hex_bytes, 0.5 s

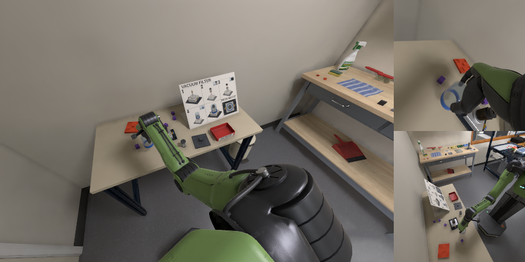R -285 590 476, 0 100 0, -70 0 72, 32, tips 15 14 124, 15 79 126, 6 45 62, -10 43 55. Head -38 48. Camera 1544, 0 74 67, 100 0 0

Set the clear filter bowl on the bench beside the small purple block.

83E7F3A298038057F7D35800800800800800800800800800800800800800800
